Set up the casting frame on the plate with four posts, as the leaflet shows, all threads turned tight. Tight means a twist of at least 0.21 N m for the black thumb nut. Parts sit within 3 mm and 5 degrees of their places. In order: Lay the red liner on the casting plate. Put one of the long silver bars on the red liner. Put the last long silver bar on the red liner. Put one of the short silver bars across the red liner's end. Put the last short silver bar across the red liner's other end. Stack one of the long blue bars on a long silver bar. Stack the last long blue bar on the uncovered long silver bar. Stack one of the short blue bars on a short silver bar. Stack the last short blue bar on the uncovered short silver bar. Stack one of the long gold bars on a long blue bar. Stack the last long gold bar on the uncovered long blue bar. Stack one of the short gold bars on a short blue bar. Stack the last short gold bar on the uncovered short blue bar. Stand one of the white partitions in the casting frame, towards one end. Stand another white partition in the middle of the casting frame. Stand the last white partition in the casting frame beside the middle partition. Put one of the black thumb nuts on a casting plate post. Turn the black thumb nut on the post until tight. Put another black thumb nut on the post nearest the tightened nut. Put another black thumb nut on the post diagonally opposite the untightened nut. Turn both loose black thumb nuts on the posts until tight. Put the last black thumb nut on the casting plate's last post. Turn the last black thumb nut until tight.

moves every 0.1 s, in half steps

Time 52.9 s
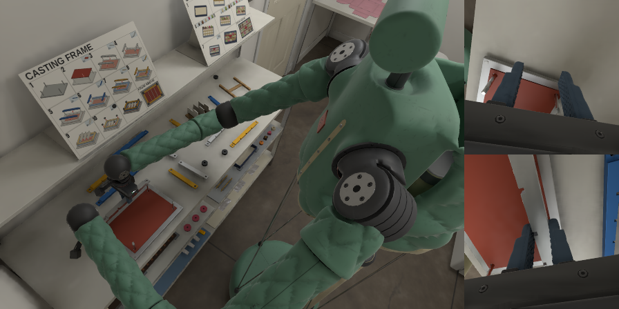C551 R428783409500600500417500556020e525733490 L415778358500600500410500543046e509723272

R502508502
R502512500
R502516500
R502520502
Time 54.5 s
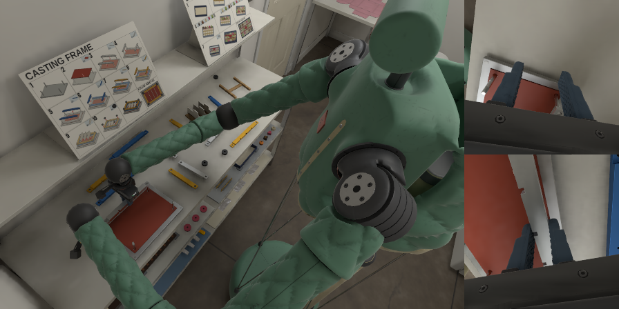C551 R428787408500600500417500556020e526734489 L415778358500600500410500543046e509723272

hold
hold
R502496502
R502502502
R502508502
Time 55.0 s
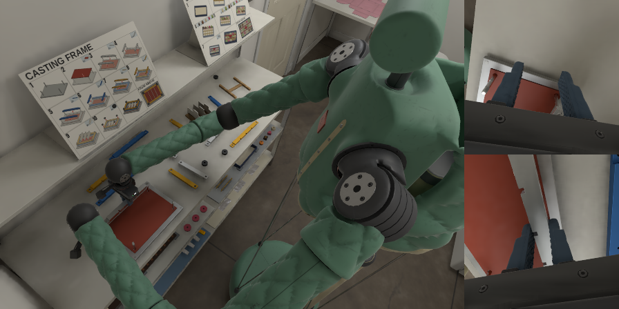C551 R428788408500600500417500556020e526734489 L415778358500600500410500543046e509723272

R502512502
R502510502
hold
hold
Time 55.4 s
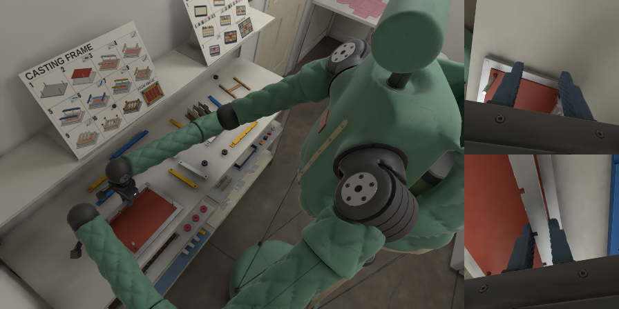C551 R428788408500600500417500556020e526734489 L415778358500600500410500543046e509723272

hold
R502502502
R502494502
R500490502
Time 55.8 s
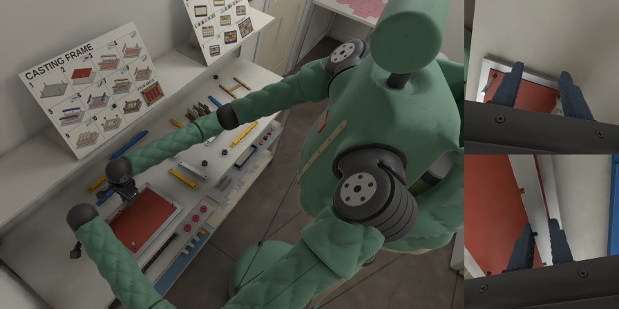C551 R428788408500600500417500556020e526735489 L415779358500600500410500543046e508723272

R498486502
R496486501
R493488503
hold
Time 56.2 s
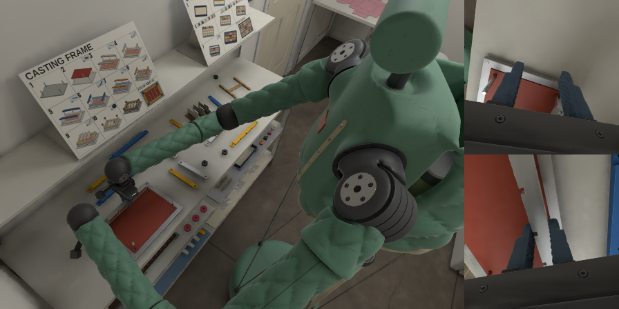C551 R427788408501600500417501556020e526734489 L415778358500600500410500543046e509723272

hold
R501492504
R508492503
hold
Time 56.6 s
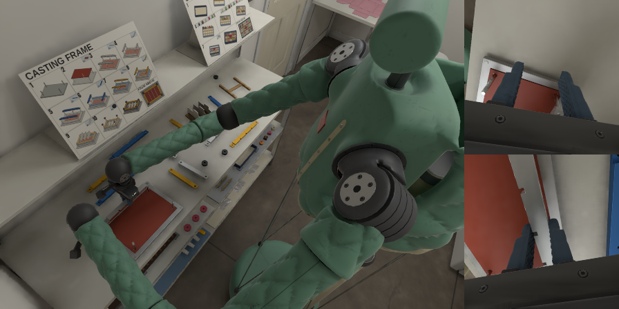C551 R428787408500600500417500556020e526734489 L415779358500600500410500543046e509723272

R504494501
hold
hold
R502496502
hold
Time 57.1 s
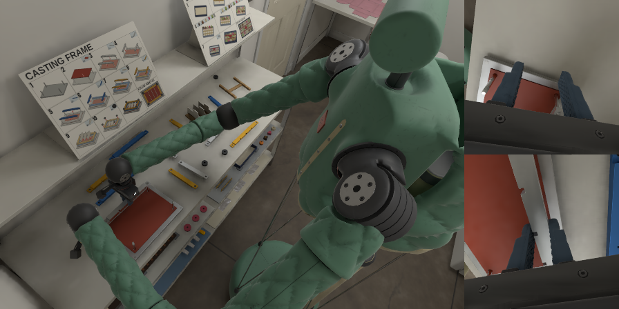C551 R428787408500600500417500556020e526734489 L415778358500600500410500543046e509723272

hold
hold
R502496500
R502502500
R502508500
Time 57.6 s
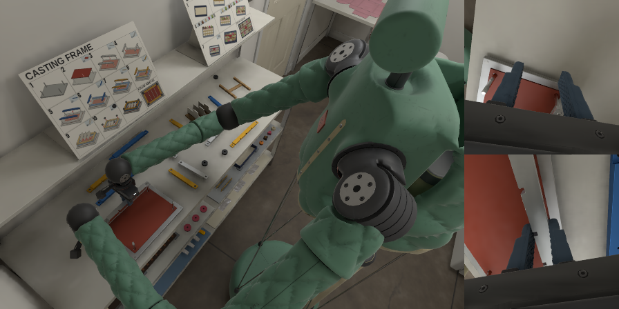C551 R428788408500600500417500556020e526734489 L415778358500600500410500543046e509723272

R504512501
R504510501
R504508503
hold
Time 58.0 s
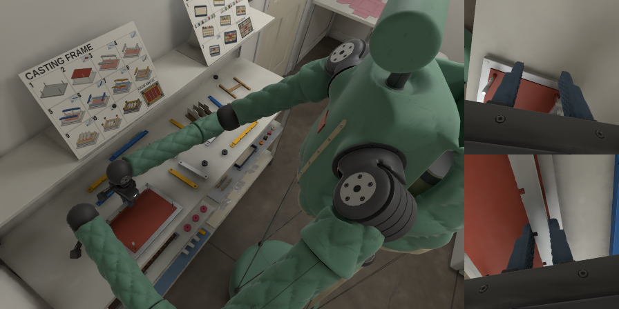C551 R428790408500600500417500556020e527735489 L415778358500600500410500543046e509723272

hold
hold
R502506502
R502518502
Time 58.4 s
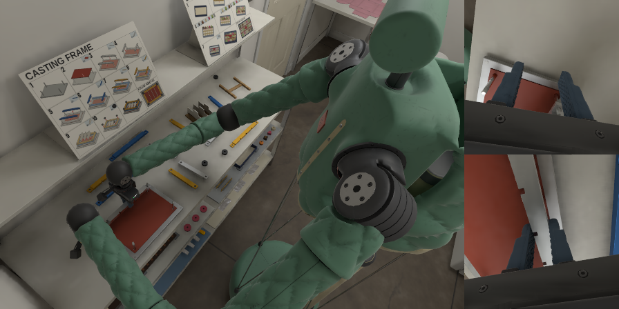C551 R428792408500600500417500556020e527735488 L415778358500600500410500543046e509723272

R499530504
R499534504
R497528506
R497516506500500502510
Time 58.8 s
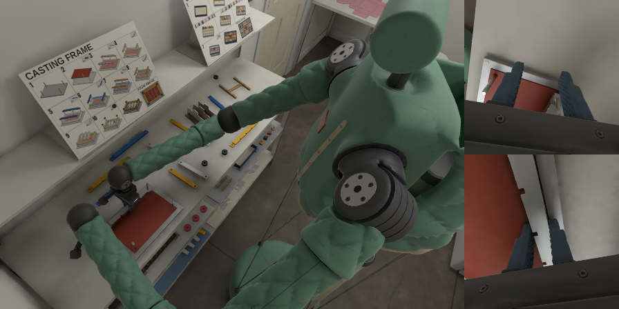C551 R428799408501600500417501556020e528737487 L415778358500600500410500543046e509723272

hold
R497500506500500502507
hold
R502494500
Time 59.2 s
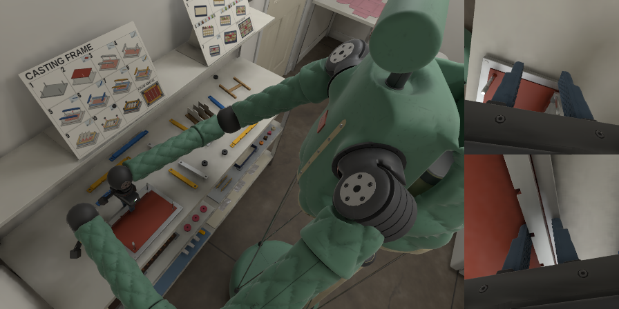C551 R427800409500600500417500556027e528737487 L415779358500600500410500543046e508723272

R502484500500500500504
R502472502500502500507
R505458505e485486504
R509446508500506500500
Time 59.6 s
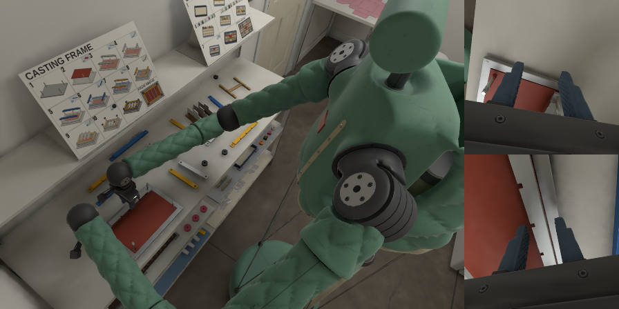C551 R427793409500600500418500557034e527736488 L415778358500600500410500543046e509723272

R519440522500516500500
R532440538500526500500
R547450559500542500500
R558466575500554500503
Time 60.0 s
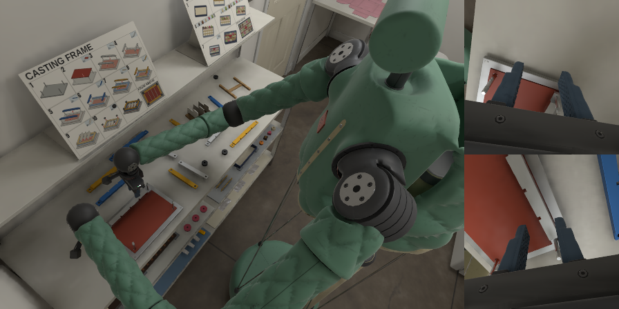C551 R433783417500600500431500572034e532737496 L415779358500600500410500543046e509723272

R570480589498566500500
R577492597498572500504
R580502601500574498500
R580506603500576498500
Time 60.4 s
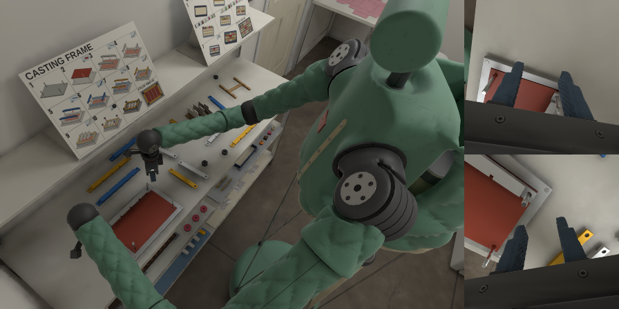C551 R451780440500600499482501598038e553745508 L415778358500600500410500543046e509723272

R579510605500578498500
R580512603500576498500
R580514601502574498503
R580516603502576498500
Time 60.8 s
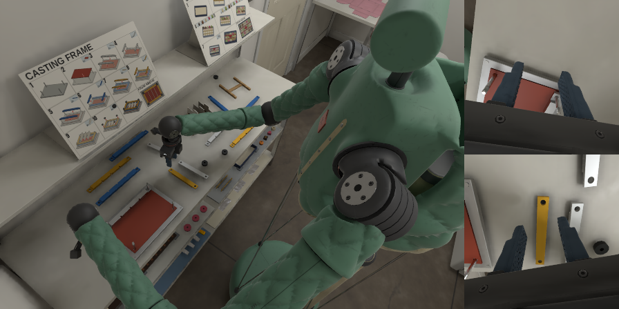C551 R468783462500600499539501592041e577751516 L415778358500600500410500543046e509723272

R578518601500576500500
R578518599500574500500
R580518601502574498500e598510507
R578516601502574498500
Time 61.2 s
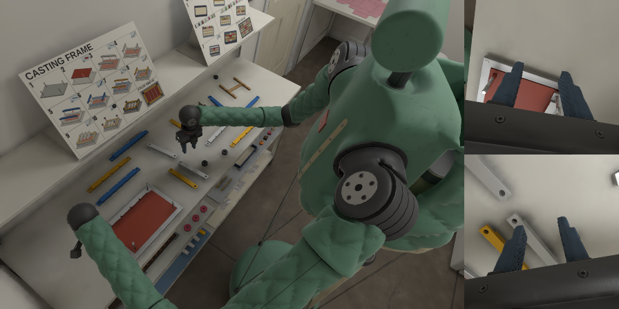C551 R484787484500600499582501557041e602754518 L415778358500600500410500543046e509723272

R578518601502574500503
R580520601502576500500
R576518599502574498500
R575518596500572498500
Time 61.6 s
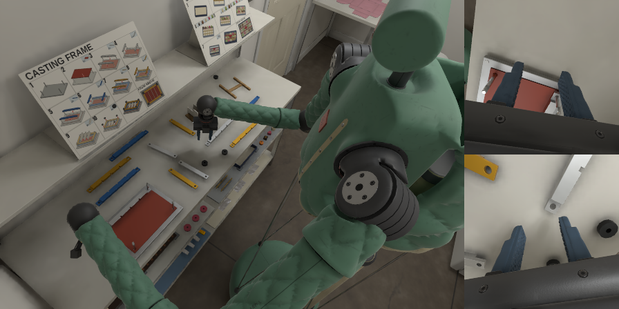C551 R499791503500600499599500510044e624756514 L415778358500600500410500543046e508723272

R575520594500572500500
R571520592502570500500e558510459
R562518578502560498500
R550514563502548498503
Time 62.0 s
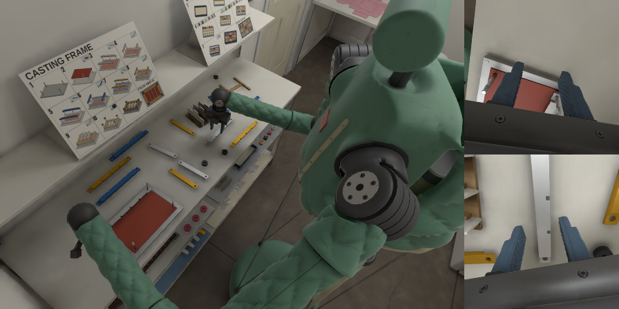C551 R514795522500600499592500461044e638758505 L415778358500600500410500543046e508723272

R535510543502532500500
R520504524502518500500
R508502510500508500500
hold
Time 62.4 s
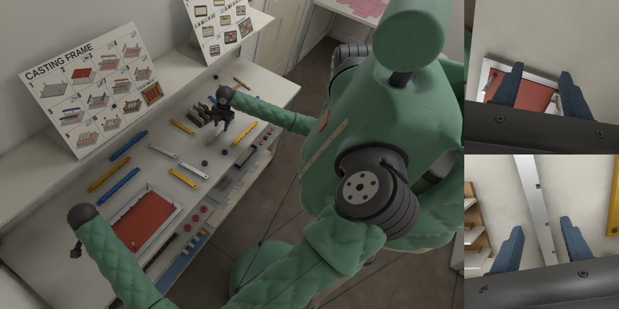C551 R519797529500600499584500446047e642759501 L415778358500600500410500543046e508723272

hold
R502496498
hold
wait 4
R498498498
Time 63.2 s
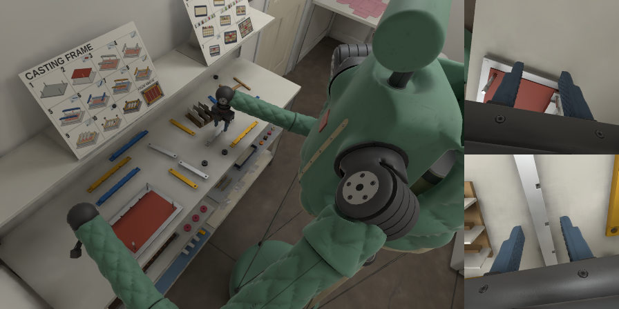C551 R519797529500600500584500446047e642759501 L415778358500600500410500543046e508723272

hold
hold
hold
R502502498500500500495
R503510496500502500491
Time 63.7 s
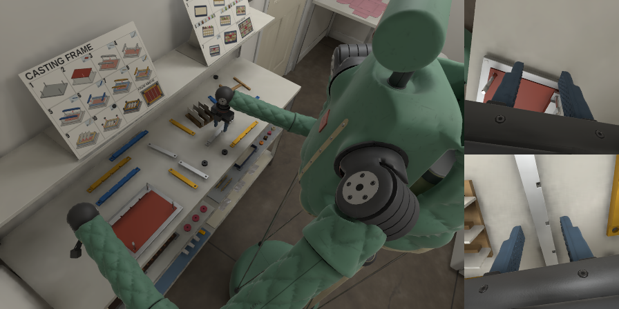C551 R519798529500600499584500446043e641759501 L415778358500600500410500543046e508723272

R501520496
R500526498502500500500
R500520498
R502514498
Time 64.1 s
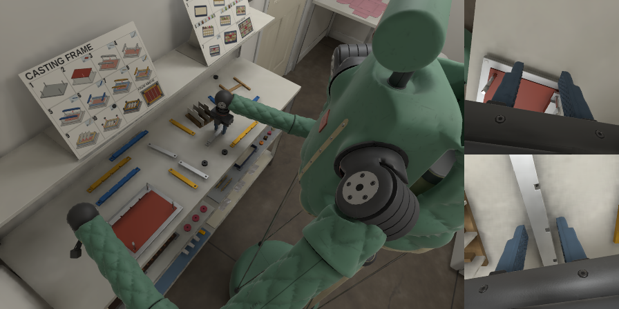C551 R519803528500600500584500445038e641760499 L415778358500600500410500543046e508723272

hold
hold
R500498500500500500462
hold
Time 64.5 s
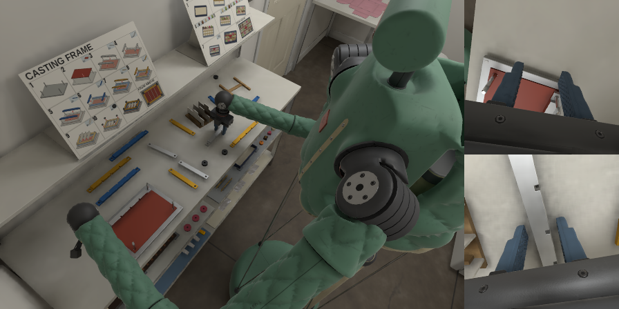C551 R518804529500600500584500445038e641760499 L415778358500600500410500543046e508723272

hold
R502496498
hold
hold
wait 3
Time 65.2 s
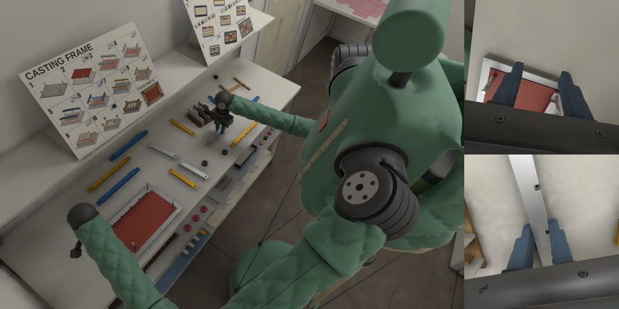C551 R519804528500600500584500445020e641760499 L415778358500600500410500543046e508723272

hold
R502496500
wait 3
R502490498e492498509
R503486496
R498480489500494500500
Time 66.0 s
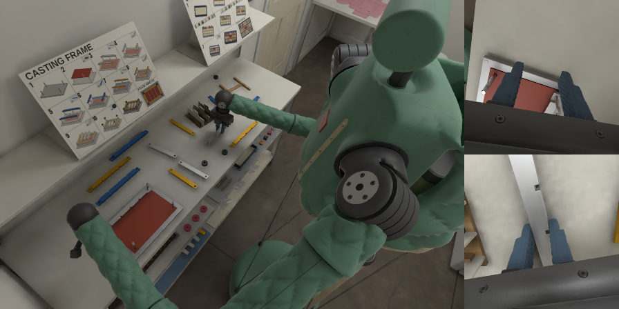C551 R519802528500600500584500446020e642759500 L415778358500600500410500543046e508723272

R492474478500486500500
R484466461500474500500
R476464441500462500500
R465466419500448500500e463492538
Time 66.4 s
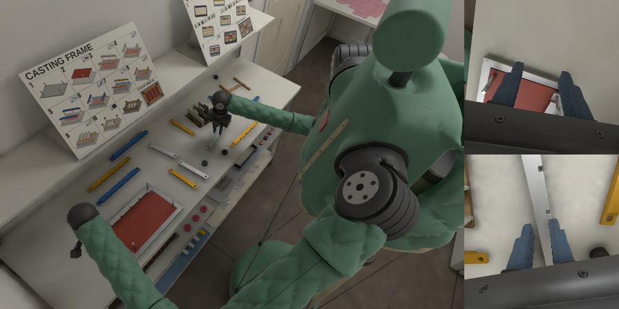C551 R514796518500600501594500467014e640758504 L415778358500600500410500543046e508723272

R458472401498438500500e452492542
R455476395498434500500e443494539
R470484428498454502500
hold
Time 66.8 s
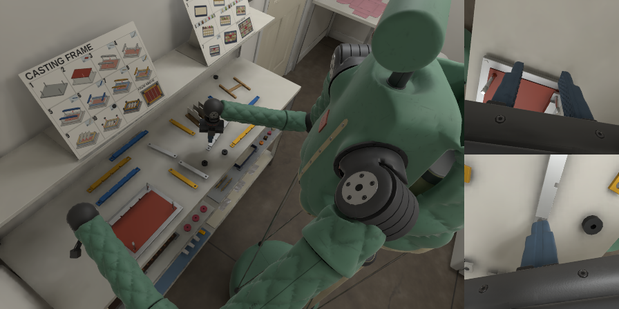C551 R506792501500600501600500504000e631757512 L415779358500600500410500543046e508723272

hold
R504498501500500500510
R505498507500504500507
R509500516500510500514
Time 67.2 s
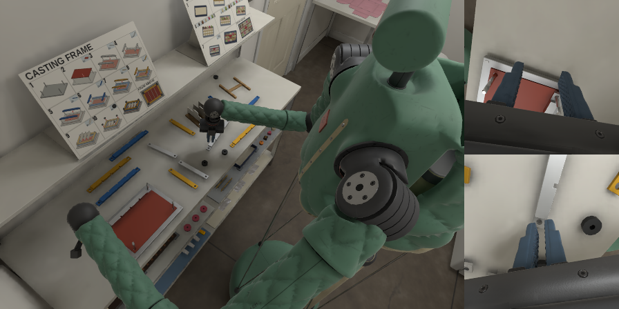C551 R507792502500600500600500503006e631757512 L415778358500600500410500543046e508723272

R517504531500520500500
R523508545500528500528
R530512560500536500500
R535514567500540500517
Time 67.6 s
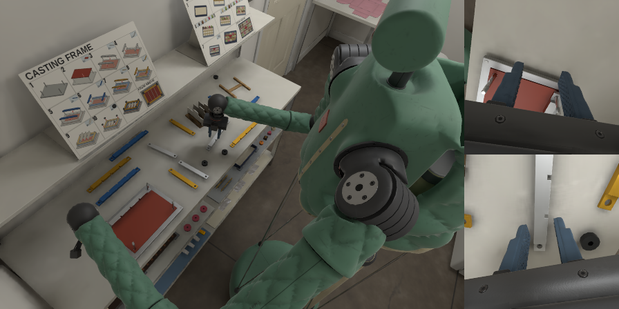C551 R512794513500600500598500480041e637757508 L415778358500600500410500543046e508723272

R532512562500538500500
R528510550500532500504e510504488
R520506536502522500500
R512504522502512500500
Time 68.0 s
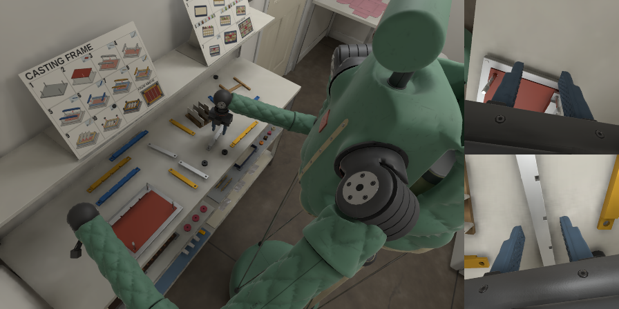C551 R517797523500600500592500460046e641758505 L415778358500600500410500543046e508723272

R506502511500506500500
hold
hold
R502496498
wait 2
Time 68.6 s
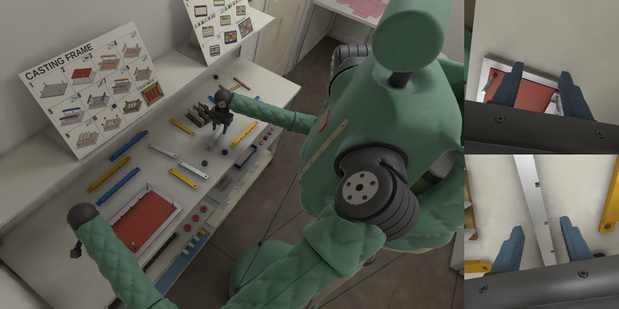C551 R517797523500600499591500459046e642758504 L415778358500600500410500543046e508723272

R500504498500502500495
R498510498502502500492
R498518498
R500522498500502500500
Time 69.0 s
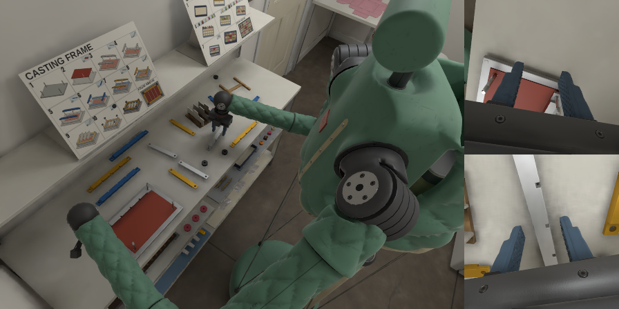C551 R517800523500600500591500458046e641758503 L415778358500600500410500543046e508723272

R502520498
R502514500
R502506500
hold
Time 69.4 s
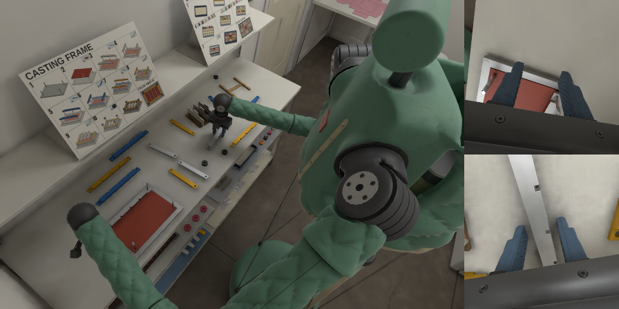C551 R517803523500600500590500457038e641759502 L415778358500600500410500543046e508723272

hold
R500498498500500500462
hold
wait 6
R504498501
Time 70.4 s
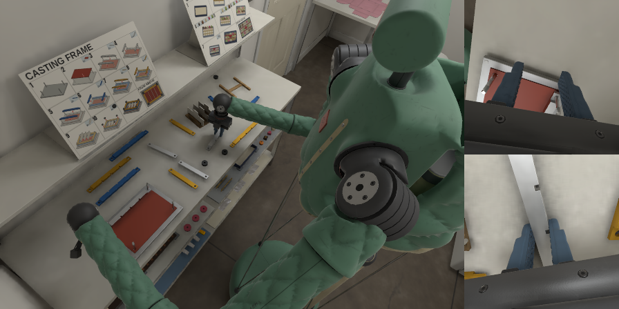C551 R517803523500600500590500457020e641759502 L415778358500600500410500543046e508723272

hold
hold
hold
R502494500
R500488498500498500500
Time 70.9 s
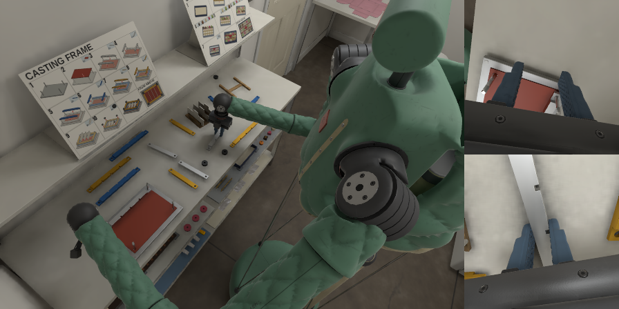C551 R517803523500600500590500457020e641759502 L415778358500600500410500543046e508723272

R496478487500492500500
R490472474500484500500
R482466454500472500500
R473462434500460500500e466492533
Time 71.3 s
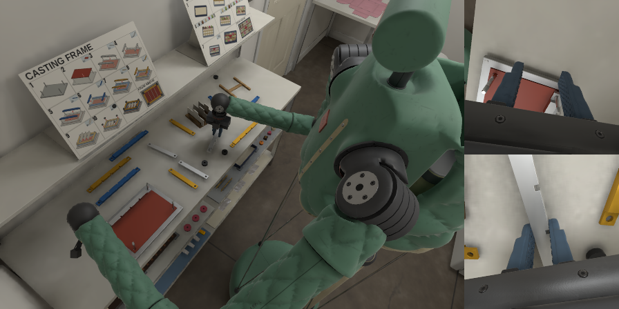C551 R514797516500600500596500472020e640758505 L415778358500600500410500543046e508723272

R462466414500446502500e455490539
R455468397500434502500e441492538
R451470386500428500500e425496536
R450472382498426500500e414496530
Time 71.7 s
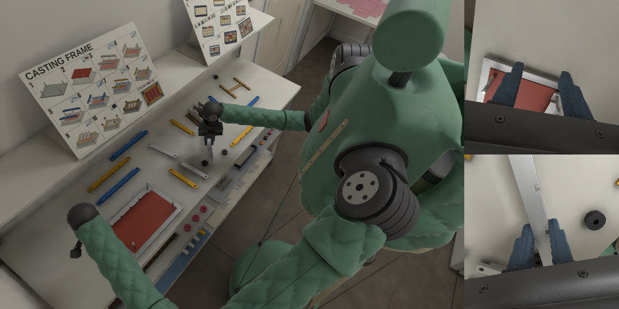C551 R505792497500600501599500514020e629756513 L415778358500600500410500543046e508723272

R450472382498424500500
R450472382498424502500
R450472382500424502500
R450472382500426500500
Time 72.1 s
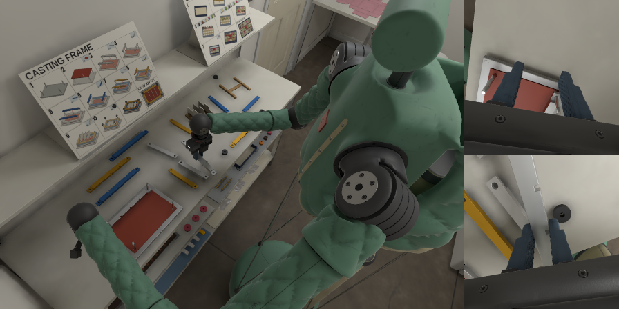C551 R492786468499600501571500571020e610755517 L415778358500600500410500543046e508723272

R449474384500426500500
R448474381498424500500
R448476379498424500500
R448478381500426500500
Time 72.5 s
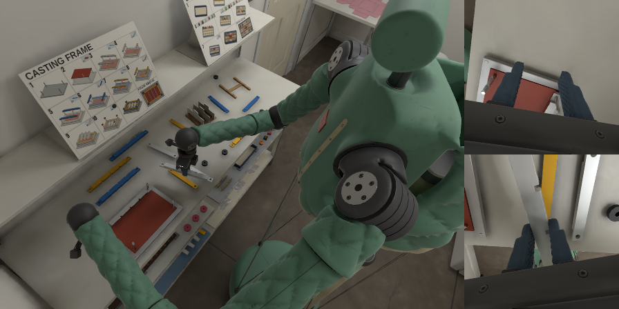C551 R482783446499600500529500596020e586754514 L415779358500600500410500543046e508723272

R446480379500424500500
R448484381498424500500
R448490379498424500500
R448494381500424500500
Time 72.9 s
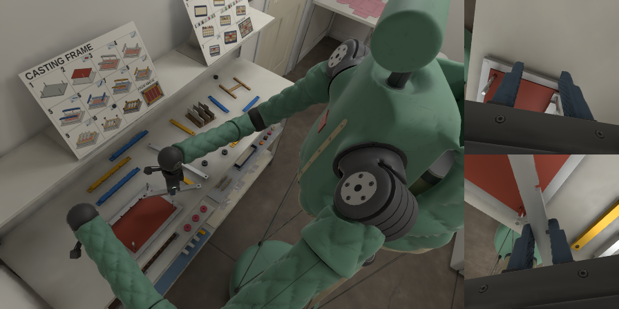C551 R471780420500600500472499596020e561750505 L415779358500600500410500543046e509723272

R451500386500426500500
R454504392498432500500
R460506406498442500500
R467504423498452500500
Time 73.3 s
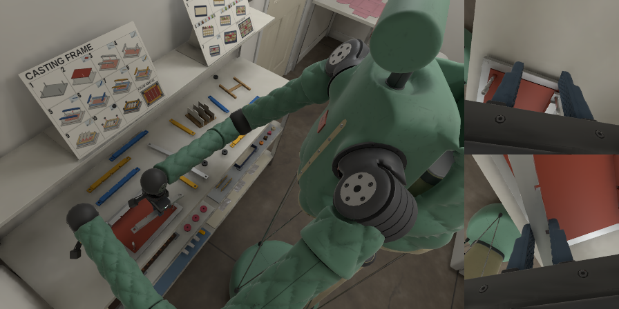C551 R459782394500600501426500567020e541744492 L415779358500600500410500543046e509723272

R478502450498466500500
R487500471498480502500
R496500487
R500496498500498500500
